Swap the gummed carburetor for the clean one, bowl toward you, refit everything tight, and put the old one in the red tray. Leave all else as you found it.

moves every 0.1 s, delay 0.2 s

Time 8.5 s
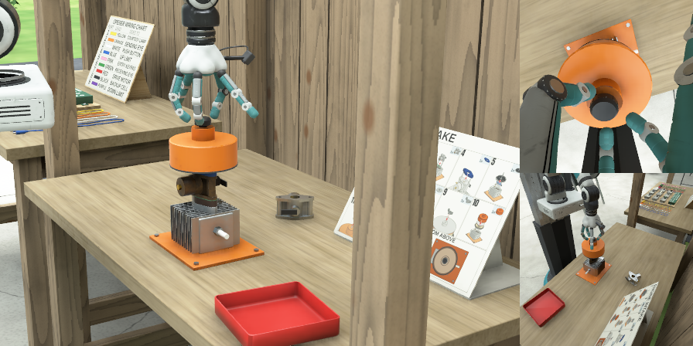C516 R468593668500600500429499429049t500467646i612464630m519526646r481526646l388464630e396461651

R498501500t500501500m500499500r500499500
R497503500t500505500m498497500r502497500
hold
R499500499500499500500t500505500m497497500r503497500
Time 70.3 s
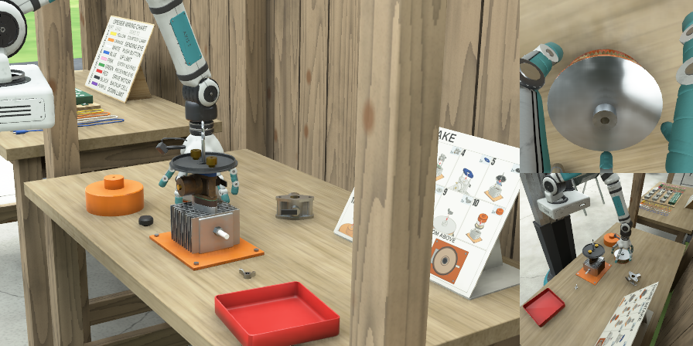C516 R463653731500600500564500577145t500418647i609465632m547565647r453564647l389464631e424501696

R499491499l496499496
Rl496499496
hold
R500499499
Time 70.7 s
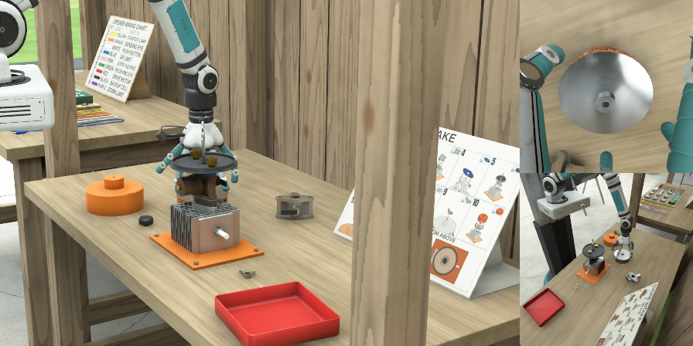C516 R463647731500600500564500577144t500420647i612463629m547565647r453564647l390464632e423497695

hold
R500497499t500501500m499499500r501499500l497499497
R500490498t500505500m497496500r503496500
R499481497t500508500m495494500r505493500
R500473494t500510500m494492500r506491500
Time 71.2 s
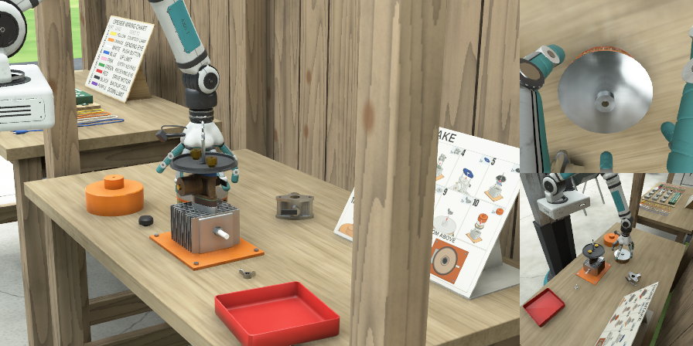C516 R463646731500600500564500577142t500421647i612463629m547564647r454564647l390464632e422496694

R501468490t500508500m494491500r507491500
R502462485t500506500m493491500r507491500l498499498
R502458479t500505500m493491500r507491500
R503457474t500505500m493491500r507490500
